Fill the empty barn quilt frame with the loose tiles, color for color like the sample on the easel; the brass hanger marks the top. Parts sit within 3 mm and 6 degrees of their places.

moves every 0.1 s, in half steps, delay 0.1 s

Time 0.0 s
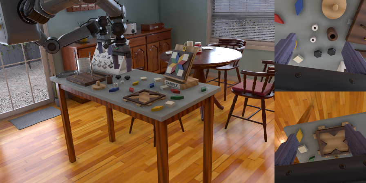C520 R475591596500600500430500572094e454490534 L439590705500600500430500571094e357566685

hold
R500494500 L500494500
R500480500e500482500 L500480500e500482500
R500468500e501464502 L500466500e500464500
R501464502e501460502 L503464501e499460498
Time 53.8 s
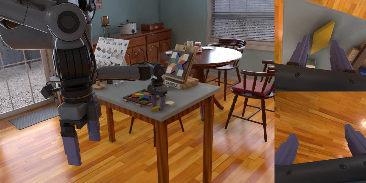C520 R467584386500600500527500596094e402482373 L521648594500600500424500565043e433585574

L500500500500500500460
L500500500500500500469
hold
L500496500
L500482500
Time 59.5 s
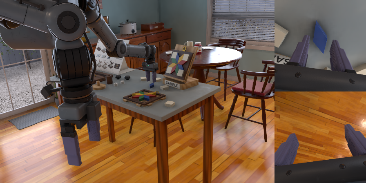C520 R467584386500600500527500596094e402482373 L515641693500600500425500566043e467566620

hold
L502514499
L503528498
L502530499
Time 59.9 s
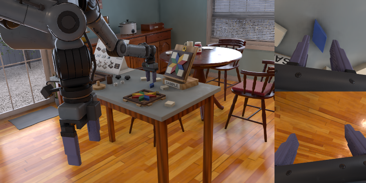C520 R467584386500600500527500596094e402482373 L515642694500600500425500566043e467565620

L500524500
L500514500
hold
hold
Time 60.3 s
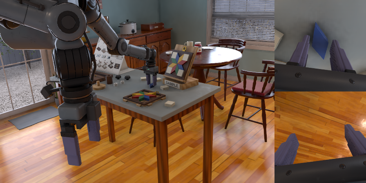C520 R467584386500600500527500596094e402482373 L516648694500600500425500566043e469564622

L500500500500500500460
L499500498500500500460
L500500500500500500460
hold
L500500500500500500469
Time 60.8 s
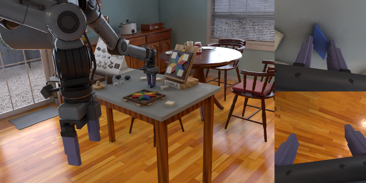C520 R467584386500600500527500596094e402482373 L516648694500600500425500566031e469564622

hold
L500496500
L500480500
L499464494
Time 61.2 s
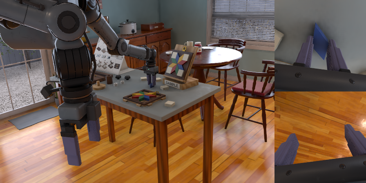C520 R467584386500600500527500596094e402482373 L516647694500600500425500566030e469564622

L492456470500502500500
L487456439
L480472415498504501500
L478488402498506501500
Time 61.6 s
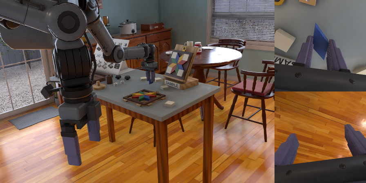C520 R467584386500600500527500596094e402482373 L514637685500600501426500567030e463572612

L478498398498506501500
L477502396498504501500
L480504402498504501500
L480506410498504501500
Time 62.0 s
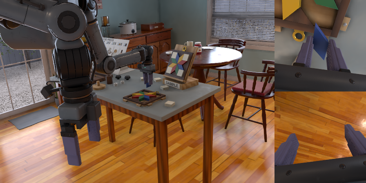C520 R467584386500600500527500596094e402482373 L509636662500600500428500570030e453582594

L485512433500504500500
L490518457
L497512481
hold
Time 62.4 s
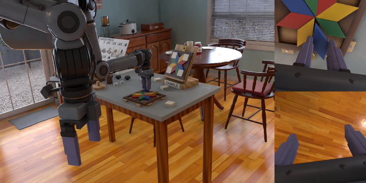C520 R467584386500600500527500596094e402482373 L506639649500600500430500571030e444585584

hold
hold
L499504498
L499510498499502498500
L499514498
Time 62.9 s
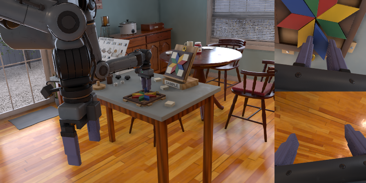C520 R467584386500600500527500596094e402482373 L506639649500600500430500571030e444585583

L499512498
L498510497
L495508496
L495508496
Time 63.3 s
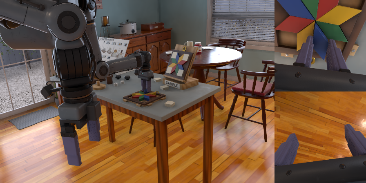C520 R467584386500600500527500596094e402482373 L506642649501600500430501572030e444585582

L499508498
L500506500
L503504501
hold
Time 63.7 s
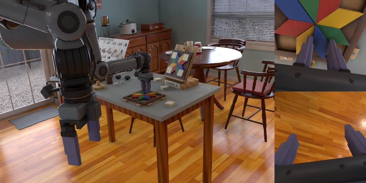C520 R467584386500600500527500596094e402482373 L505644648501600500430501572030e444585581

hold
hold
L500500500500500500510
L500500500500500500507
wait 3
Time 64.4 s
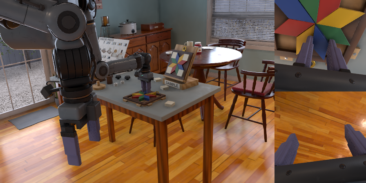C520 R467584386500600500527500596094e402482373 L505644648501600500430501572030e444585582

hold
L500496500
L505484502500502500500
L515474503500506500519
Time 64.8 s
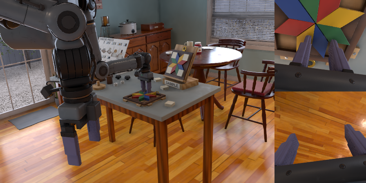C520 R467584386500600500527500596094e402482373 L505644648501600500430501572037e444585582

L542480509502516499500
L568490515504526495500
L583496518504532495500
L586498519504534495500
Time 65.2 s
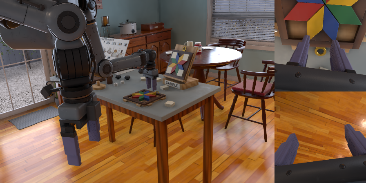C520 R467584386500600500527500596094e402482373 L517640651503600501442500581050e449584586

L584498520503532494500
L578498516503530494500
L562500513502524495500
L542500509501516497500
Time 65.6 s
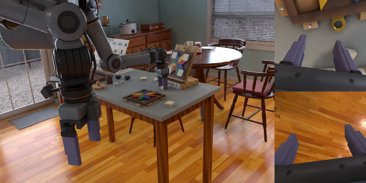C520 R467584386500600500527500596094e402482373 L533640654506600503461500592056e461580594

L521500504501508497500
L505500502
hold
hold
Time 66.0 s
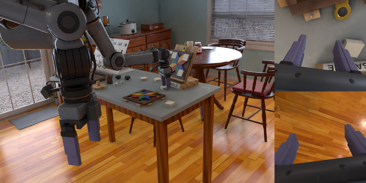C520 R467584386500600500527500596094e402482373 L538640656508600502468500595056e465578596

hold
B496505500
B489514500
B481524500
B473533500
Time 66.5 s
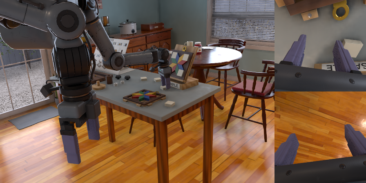C520 R466583389500600500527500596094e401482376 L537640658509600502468501595056e463578599

B467540500
B464545500
B462547500
L500500500500502500500 B461547500
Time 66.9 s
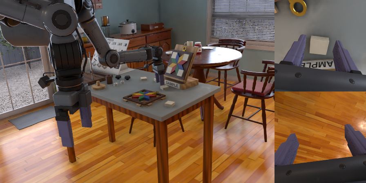C520 R458584406500600500527500596094e392482396 L530640675508600503468500595056e455578619

L499500498 B462546501
B465543501
B470537500
B476529500
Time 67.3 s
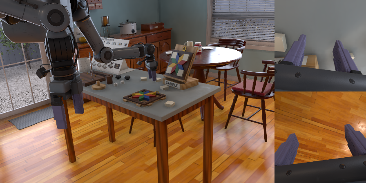C520 R447584431500600500527500596094e382482420 L518640700508600503468500595056e444578643

B483520500
B491510500
hold
L503502496
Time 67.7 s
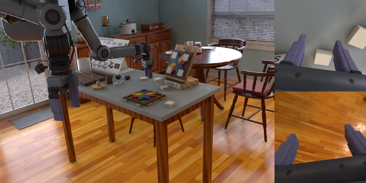C520 R441584445500600500527500596094e376482431 L512640715508600503468500595056e439578655

hold
hold
hold
hold
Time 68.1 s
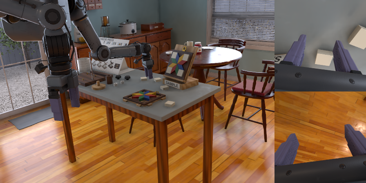C520 R441584444500600500527500596094e377482431 L512640714508600503468500595056e439578654

L515500510
L531500524
L548496537
L553498542
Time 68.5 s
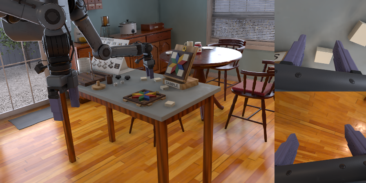C520 R441584444500600500527500596094e376482431 L516640717508600502468500595056e442576657

L548498537
L536498528
L518500515
L505500504
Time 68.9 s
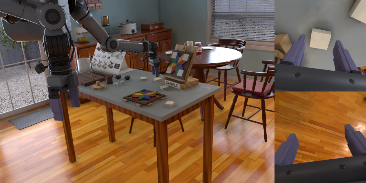C520 R441584445500600500527500596094e376482431 L525640724508600502468500595056e453566667

hold
hold
hold
hold
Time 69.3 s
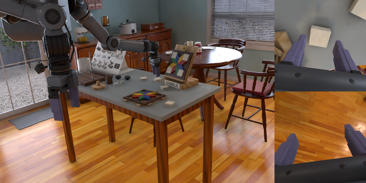C520 R441584444500600500527500596094e376482431 L526640725508600503468500595056e453566668

hold
L499500498
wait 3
L504518500
L507534501
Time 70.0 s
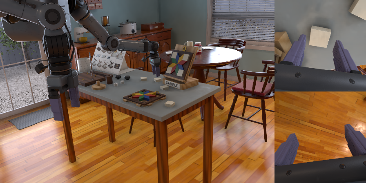C520 R441584444500600500527500596094e377482431 L526640725508600503468500595056e453566667

L507534501
L505528502
L503516501
L500504500
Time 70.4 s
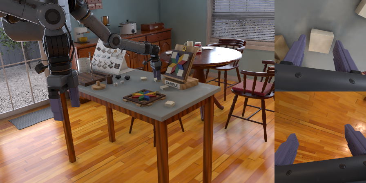C520 R441584444500600500527500596094e376482431 L528646725508600502468500595056e457562670

L500500500
L500502500500502500460
L500500500500502500460
L500498500500500500460
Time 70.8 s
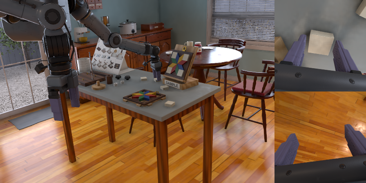C520 R441584444500600500527500596094e376482431 L528648725508600502469500595056e457561670

hold
L502500499500500500460
L500500500500500500460
L500496500500500500490
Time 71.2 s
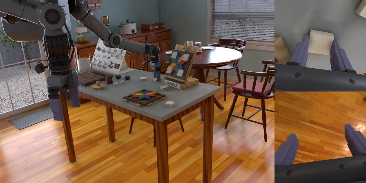C520 R441584444500600500527500596094e377482431 L528647725508600502469500595043e457562670

L500480500500500500490
L499462494500500500490
L484452472500496500500
L467456445500490500500
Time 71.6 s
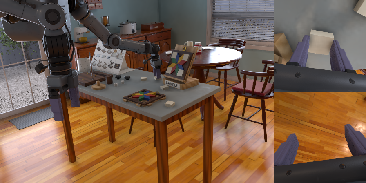C520 R441584445500600500527500596094e377482431 L528643725509600503469500595043e455564668

L454476421501486502500
L449492407499484503500
L452500401498482501500
L459502397500480500500
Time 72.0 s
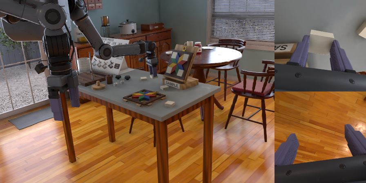C520 R441584444500600500527500596094e377482431 L519636709508600504460500592043e441577654

L462502395500478500500
L464502394498478501500
L467502395498478501500
L468502397498478501500
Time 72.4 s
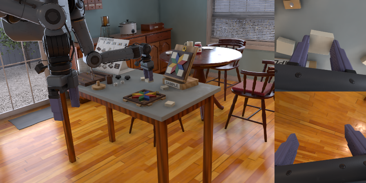C520 R441584444500600500527500596094e377482431 L510636686508600505446500584043e426584642

L468504401498480501500
L471506411500482500500
L476512433500486500500
L486516458498492501500
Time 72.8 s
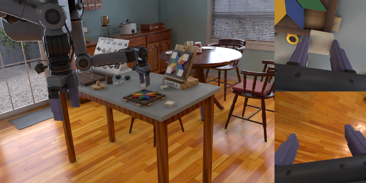C520 R441584444500600500527500596094e377482431 L504637664506600507433499574043e413585639

L496510480497496499500
L499504494
hold
hold
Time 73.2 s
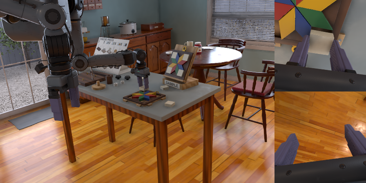C520 R441584444500600500527500596094e377482431 L502639658506600506430500572043e410585638

L502502499
L501508497
L499512498501498502500
L499512498
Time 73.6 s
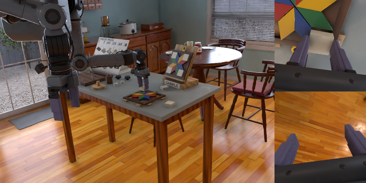C520 R441584444500600500527500596094e376482431 L502640658506600506430500572043e410585637

L499510498500500500500
L500508496
L499508498
L500508500
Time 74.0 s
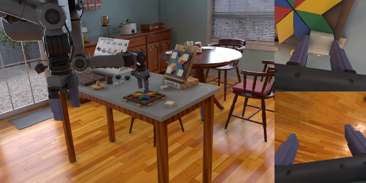C520 R441584444500600500527500596094e377482431 L501642658506600506430500571043e410585637

hold
L500502500
hold
hold
hold
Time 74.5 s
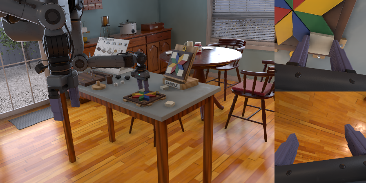C520 R441584444500600500527500596094e377482431 L501644658506600506430500571043e410585637

L500500500500500500510
L500500500500500500507
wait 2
L500492504
L501480513500504500500
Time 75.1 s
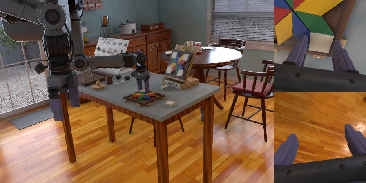C520 R441584444500600500527500596094e377482431 L501644658506600506430500571050e410585637

L501478538498510501506
L500486571498516501500
L502494595499522503500
L502498606497526504500
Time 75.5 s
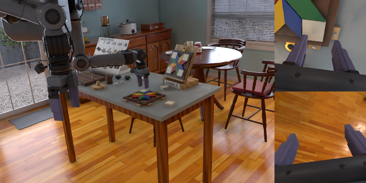C520 R441584444500600500527500596094e376482431 L501640664506600505434500575050e412585636

L502498611497526504500
L501500609499526503500
L499500610501526502500
L500498612499526503500
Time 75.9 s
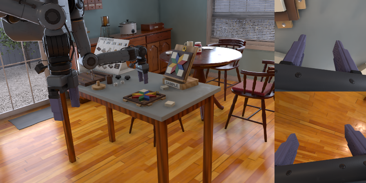C520 R441584444500600500527500596094e376482431 L502640690504600502452500588056e423584640

L502498611499526503500
L502498611499526503500
L499500606500526504500
L502500602502524503500
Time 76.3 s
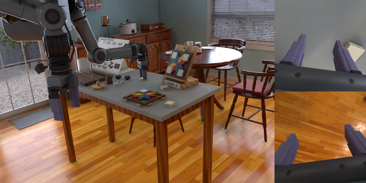C520 R441584445500600500527500596094e376482431 L502640712503600500468501595056e434580653

L502504586501520502500
L501508564501514502500
L500508537501508502500
L499502514
